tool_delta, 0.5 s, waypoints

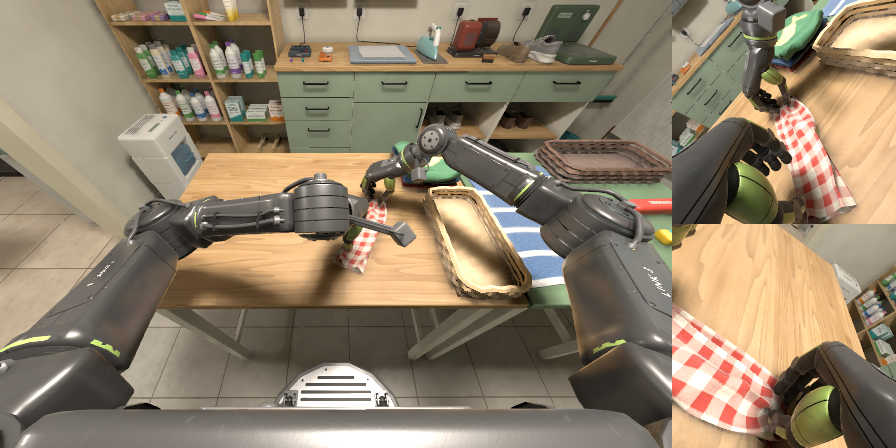R 115 453 476, -2 100 0, -93 -2 35, 16, tips 15 32 124, 21 63 125, 4 64 125, -13 61 122, -28 63 110. L 36 388 290, 2 100 5, -35 5 -93, 38, tips 15 -20 125, 21 -73 126, 4 -73 125, -13 -73 122, -28 -76 109. Base. Head 0 50. Camera 478, 0 77 64, 100 0 0

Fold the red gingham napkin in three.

R500497500500500500484t503529489i499483495m501489497r500496500l500495499 L500500500500500500501t500500500i500500500m500500500r500500500l500500500 B500500500
